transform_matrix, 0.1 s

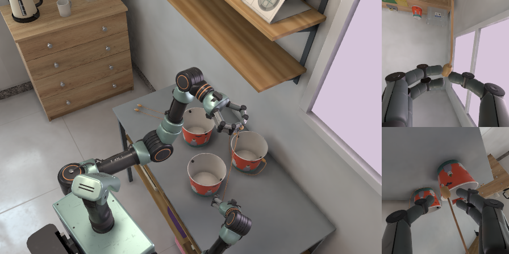R 531 -87 206, 39 62 -68, -64 71 29, 39, tips 0 -29 145, 12 27 146, -12 27 146. L 524 -96 713, 7 -98 -18, 100 7 0, 7, tips 0 13 130, 12 -12 131, -12 -8 130. Base. Camera -88 -508 1576, 44 46 -77, 75 -66 4
right matrix: -0.663 -0.640 0.388 0.531 -0.325 0.713 0.622 -0.087 -0.674 0.286 -0.681 0.206; gripper: 0.039; thumb: 0.000 -0.029 0.145; index: 0.012 0.027 0.146; middle: -0.012 0.027 0.146
left matrix: -0.012 0.998 0.069 0.524 0.175 0.070 -0.982 -0.096 -0.984 0.000 -0.176 0.713; gripper: 0.007; thumb: 0.000 0.013 0.130; index: 0.012 -0.012 0.131; middle: -0.012 -0.008 0.130
base: 0.000 0.000 0.000

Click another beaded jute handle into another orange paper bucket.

right matrix: -0.663 -0.640 0.388 0.530 -0.325 0.713 0.621 -0.088 -0.674 0.286 -0.681 0.207; thumb: 0.000 -0.028 0.145; middle: -0.012 0.028 0.146
left gripper: 0.003; thumb: 0.000 0.011 0.128; index: 0.012 -0.009 0.129; middle: -0.012 -0.008 0.129
